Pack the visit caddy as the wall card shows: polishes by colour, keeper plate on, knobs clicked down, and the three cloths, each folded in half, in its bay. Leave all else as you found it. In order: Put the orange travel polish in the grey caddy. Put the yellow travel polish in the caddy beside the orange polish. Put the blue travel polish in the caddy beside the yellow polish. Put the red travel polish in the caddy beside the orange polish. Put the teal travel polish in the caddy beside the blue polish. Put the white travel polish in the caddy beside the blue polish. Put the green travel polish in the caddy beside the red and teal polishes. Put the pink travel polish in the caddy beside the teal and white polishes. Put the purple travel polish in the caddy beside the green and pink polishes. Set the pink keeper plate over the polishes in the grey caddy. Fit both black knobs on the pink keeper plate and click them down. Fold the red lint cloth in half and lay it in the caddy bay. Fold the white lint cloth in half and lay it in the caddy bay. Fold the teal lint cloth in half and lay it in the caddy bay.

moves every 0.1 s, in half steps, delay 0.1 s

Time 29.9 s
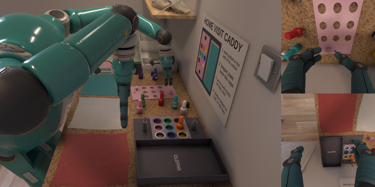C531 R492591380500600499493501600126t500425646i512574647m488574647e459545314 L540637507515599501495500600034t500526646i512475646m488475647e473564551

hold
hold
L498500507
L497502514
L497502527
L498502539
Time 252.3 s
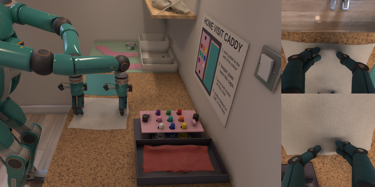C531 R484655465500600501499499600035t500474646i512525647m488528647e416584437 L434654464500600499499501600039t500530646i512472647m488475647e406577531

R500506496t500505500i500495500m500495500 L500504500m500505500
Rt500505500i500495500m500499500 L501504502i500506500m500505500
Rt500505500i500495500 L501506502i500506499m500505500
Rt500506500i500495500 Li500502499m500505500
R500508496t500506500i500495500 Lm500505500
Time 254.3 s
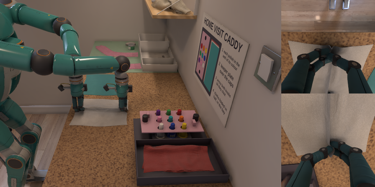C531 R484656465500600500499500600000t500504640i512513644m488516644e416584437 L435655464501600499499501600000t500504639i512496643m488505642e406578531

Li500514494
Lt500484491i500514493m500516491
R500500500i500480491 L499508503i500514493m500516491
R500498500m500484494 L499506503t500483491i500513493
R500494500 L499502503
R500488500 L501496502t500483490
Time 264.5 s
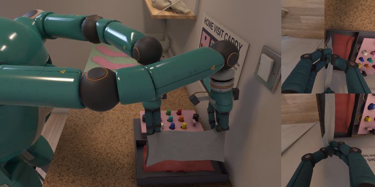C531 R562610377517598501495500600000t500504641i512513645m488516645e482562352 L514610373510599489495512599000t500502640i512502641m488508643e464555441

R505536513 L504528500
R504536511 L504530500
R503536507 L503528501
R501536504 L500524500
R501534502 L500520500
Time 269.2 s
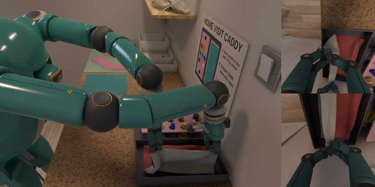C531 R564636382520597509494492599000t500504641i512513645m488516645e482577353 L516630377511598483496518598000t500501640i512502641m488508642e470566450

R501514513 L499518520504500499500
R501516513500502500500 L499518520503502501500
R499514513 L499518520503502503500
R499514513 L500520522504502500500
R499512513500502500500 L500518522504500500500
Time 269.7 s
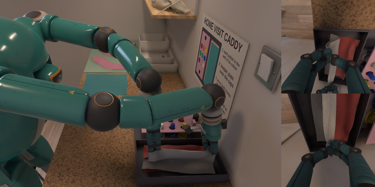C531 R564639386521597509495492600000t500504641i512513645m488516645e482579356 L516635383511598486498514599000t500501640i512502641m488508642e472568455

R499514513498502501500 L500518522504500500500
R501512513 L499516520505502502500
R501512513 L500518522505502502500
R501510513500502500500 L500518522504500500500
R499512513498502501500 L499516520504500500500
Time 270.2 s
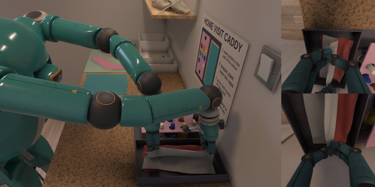C531 R564643389520598508497492600000t500504641i512513645m488516645e482580360 L515640389509599490498510599000t500501640i512502641m488508642e473570458

R499512513 L499514520504502500500
R500512511498502501500 L498514518504502500500
R499512509 L498516518
R500510511 L498516518503500501500
R499512509499502498500 L499514515503500503500
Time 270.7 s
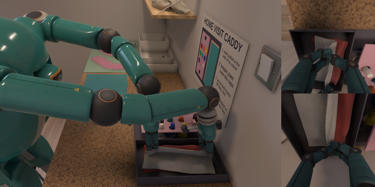C531 R564646392520598507498494600000t500504641i512513645m488516644e482581364 L515643393509599493499507600000t500501640i512502641m488508642e474571462

R499510509 L499512513
R500510506 L498512511504502500500
R500512506 L500512511
R500510504498500501500 L501510508
R499506503 L500506506
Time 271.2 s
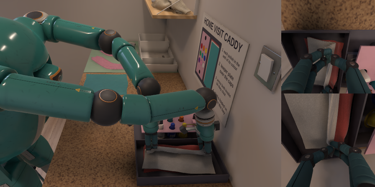C531 R564649394521598506499494600000t500504641i512513645m488516644e482582366 L515647396508600496500504600000t500501640i512502641m488508642e474572463

hold
L500500500
hold
hold
R501500502
R501498502 L501496502
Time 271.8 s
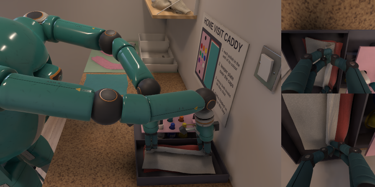C531 R564649394520598505499495600000t500504641i512513645m488516644e482582366 L515647397508600496500504600000t500501640i512502641m488508642e474573463

R500494504 L500494504
R500492506 L500490504
L498490505
R500498504 L498492505
L500494504
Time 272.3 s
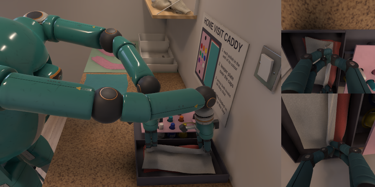C531 R564648396520598505499495600000t500504641i512513645m488516644e482582367 L515645398508600496500504600000t500501640i512502641m488508642e475571465

hold
hold
hold
L501500502501500502500t500484490
R500498500 L500498504503500501500
R501498502 L498498507503500503500
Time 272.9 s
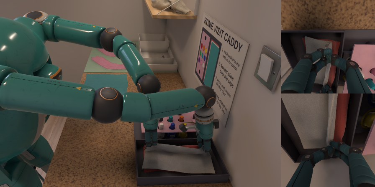C531 R564648396520598505499495600000t500504641i512513645m488516644e482582367 L515644399507600496500504600000t500501640i512501641m488508642e475571465

R500498504 L499496509503500503500i500512494
R500498504 L500496511503498503500
L500496511
L500498506503500501500
L500498504i500512493
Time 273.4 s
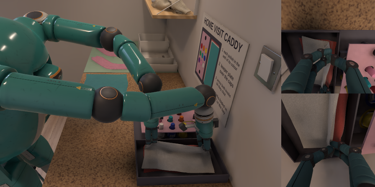C531 R564647396520598505499495600000t500504641i512513645m488516644e482581367 L515644401505600499499501600000t500501640i512502642m488508642e475570465

hold
hold
hold
Rt500516489i500481492m500485494 L501500497t500487492i500509495m500511493
R501500502t500500498i500492497m500493498 L503498497t500499499i500497500m500496499
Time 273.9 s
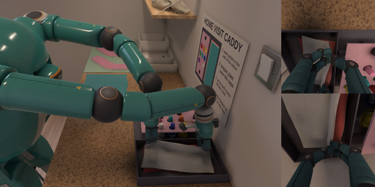C531 R564647396520598505499495600000t500504641i512513645m488516645e482581367 L515643401505600499500501600000t500501640i512501642m488508642e475570465

Rt500480503i500504500m500502501 L505496496t500514504i500484504m500480503
R500500504t500474504i500509501m500506502 L503496497t500520505i500480504m500474504
Rt500472505i500512502m500508503 L500496496i500482504m500475504
R499498503t500486502i500508501m500505501 L500494496m500480504
R501494502t500496501i500503501 L501492497
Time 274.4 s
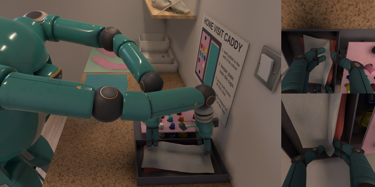C531 R563647397520598505499495600029t500475646i512522646m488522647e482581368 L515642400505600499499501600022t500520645i512481646m488481646e475570464

R500490500t500501500 L501492497m500498501
R498484501 L500488496
R497478499 L500484496
R497468499 L498478494
R497464497 L498474494
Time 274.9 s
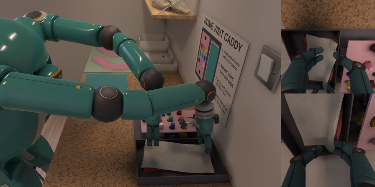C531 R563642397520598505499495600028t500477646i512522647m488522646e483579365 L515638399505600499499501600024t500521645i512480647m488480647e475568463

R497458497 L498470494
R496458495 L498468494
R496458495 L495468493
R496464495 L495472493
R497470497 L496478495
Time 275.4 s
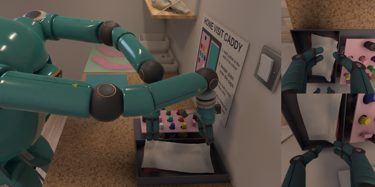C531 R562630396521598505499495600028t500477646i512522647m488522646e483575361 L514630398505600499499501600024t500521645i512480647m488480647e474563462

R497478497e501482491 L498482494
R497488499
hold
hold
hold
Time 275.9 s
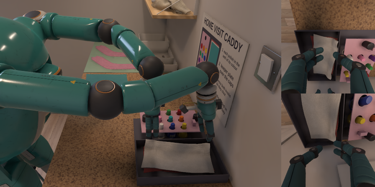C531 R562628395520598505499495600028t500477646i512522647m488522646e483573359 L514628397505600500499501600024t500521645i512480647m488480647e474562462

R497500499501500502500t500496500i500504500m500504501 L497498499t500504500i500495500m500495499
R493500498500500504500t500491500i500509500m500509501 L492498497501500502500t500513500i500487500m500487499
R486500497498500507500m500509500 L484500491501498502500t500513500i500487500m500486500
R479498495497498510500 L478502487501498502500i500490500
R473498491498498511500 L469500482499498503500t500504500
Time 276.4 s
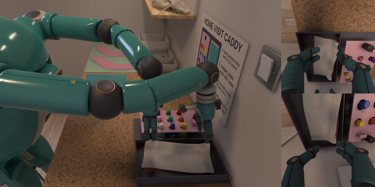C531 R558628395515599504498496600045t500468646i512531647m488530646e483572359 L510628395504600500498500600050t500534645i512467647m488467647e474561461

R467500491497496514500 L462500480500498504500
R465502492496496517500 L462500480500496504500
R469500493497498514500 L465500481500496504500
R474498493498498511500 L471500485
R479500495497498510500 L479500489
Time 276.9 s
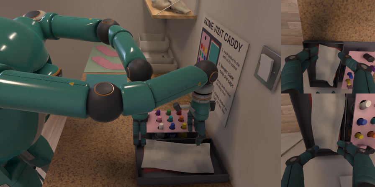C531 R550628392503600502496498600046t500468646i512531647m488531646e483573356 L501628390501600500496500600052t500535645i512466647m488466647e473561460

R486500497498498507500 L486500492499500503500
R493500498500500504500 L492500495
R497500499
hold
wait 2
B499502500
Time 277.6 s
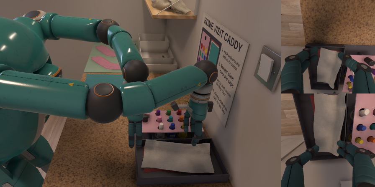C531 R548628392500600501496499600046t500468646i512531647m488531646e483573356 L500628389500600499496501600052t500535645i512466647m488466647e473561459

B498505500
B497507500
B496509500
B496511500
B495514500
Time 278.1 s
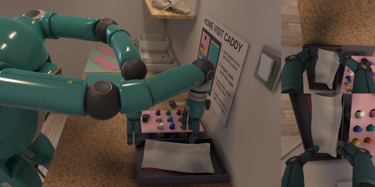C531 R546628397500600501496499600046t500468646i512531647m488531646e481573360 L498628394500600499496501600052t500535645i512466647m488466647e472561463

B494516500
B493518500
B492520501
B491522501
B490524500
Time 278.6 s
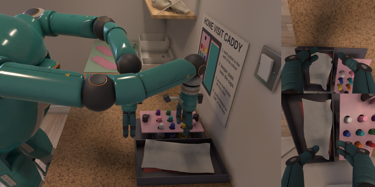C531 R541628407500600501496499600046t500468646i512531647m488531646e476573370 L493628404500600499496501600052t500535645i512466647m488466647e467561473

B489526500
B489528500
B489529500
B488531500
B487532501
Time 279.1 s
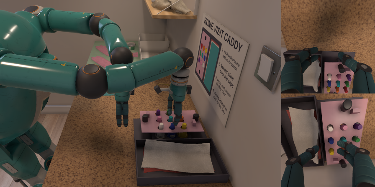C531 R535628421500600501496499600046t500468646i512531647m488531646e470573385 L487628418500600499496501600052t500535645i512466647m488466647e460561488

B486534501
B486535500
B485536500
B485537501
B485538501
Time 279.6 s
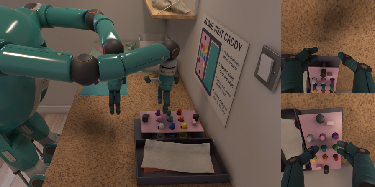C531 R525628442500600501495499600046t500468646i512531647m488531646e461573404 L477628439500600499495501600052t500535645i512466647m488466647e451561507

B485539500
B484540500
B484540500
B483541501
B483541501
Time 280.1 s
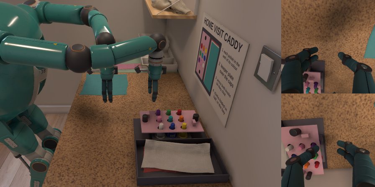C531 R517628461500600501495499600046t500468646i512531647m488531646e451573425 L468628458500600499495501600052t500535645i512466647m488466647e441561528

B484541501
B484540500
B484540500
B484540500
B484540501
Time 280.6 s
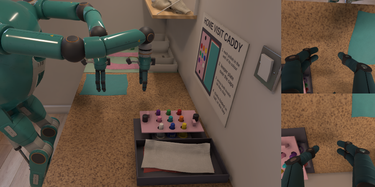C531 R507628482500600501495499600046t500468646i512531647m488531646e441573446 L458628479500600499495501600052t500535645i512466647m488466647e431561549

B484540501
B485539500
B485538500
B485536500
B485536501
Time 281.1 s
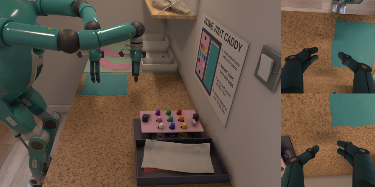C531 R496628505500600501495499600046t500468646i512531647m488531646e432573466 L448628502500600499495501600052t500535645i512466647m488466647e422561569

B486535501
B487534500
B487532500
B488530500
B488529501
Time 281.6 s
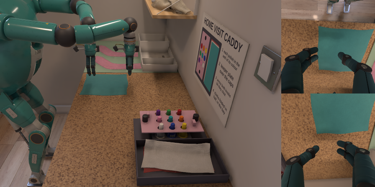C531 R488628522500600501495499600046t500468646i512531647m488531646e424573484 L440628519500600499495501600052t500535645i512466647m488466647e413561587

B489527500
B490526500
B491524500
B491521501
B492519500
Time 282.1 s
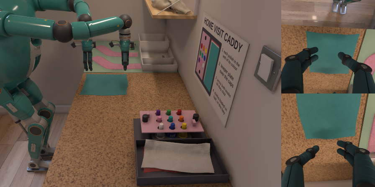C531 R482628535500600501495499600046t500468646i512531647m488531646e418573497 L434628532500600499495501600052t500535645i512466647m488466647e407561600

B493517500
B494515500
B495513501
B496511500
B497509500
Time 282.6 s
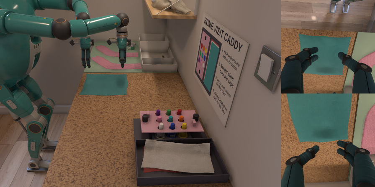C531 R479628542500600501495499600046t500468646i512531647m488531646e414573505 L431628538500600499495501600052t500535645i512466647m488466647e403561608

B498506500
B498504500
hold
hold
hold
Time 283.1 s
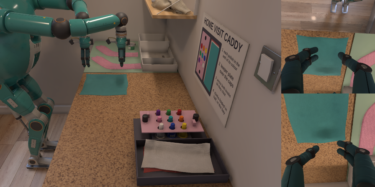C531 R478628543500600501495499600046t500468646i512531647m488531646e413573507 L430628540500600499495501600052t500535645i512466647m488466647e403561610

hold
hold
hold
R499504498 L499504498
R500508496 L500510496
R502516493 L502520493
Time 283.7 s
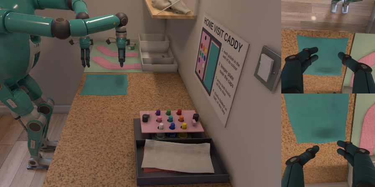C531 R478629543500600501495499600046t500468646i512531647m488531646e413573506 L430629540500600499495501600052t500535645i512466647m488466647e402562609

R503522490 L502530489
R503532486 L502542484500502500500
R504540481500502500500 L504550481
R503548480 L503556480
R504552477 L503558480
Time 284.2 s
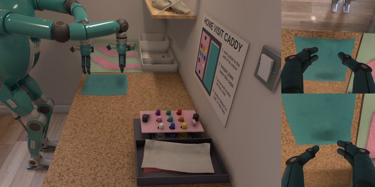C531 R479638539500600501496499600046t500468646i512531647m488531646e412578505 L430640535499600499496501600052t500535645i512466647m488466647e400569603

R505550479 L502554484499502498500
R504548481 L501546491
R504542488497502499500 L500536494
R501538491 L501530497
R499530498500500500500 L500520500
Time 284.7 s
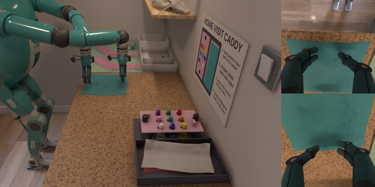C531 R480651535500600500496500600046t500468646i512531647m488531646e411583506 L431652533500600499496501600052t500535645i512466647m488466647e397576598

R499524498 L500512500
R500516500 L500506500
R500510500
hold
hold
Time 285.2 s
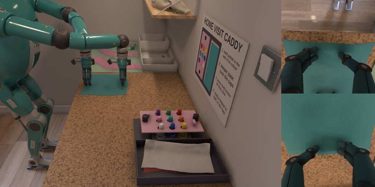C531 R480654535500600501496499600046t500468646i512531647m488531646e411585507 L431654533500600499496501600052t500535645i512466647m488466647e397577597

hold
R500500500 L500500500
R500504500 L500502500
R500506500 L500506500
R500506500 L500508500
R500506500 L500506500
R500506500 L500504500
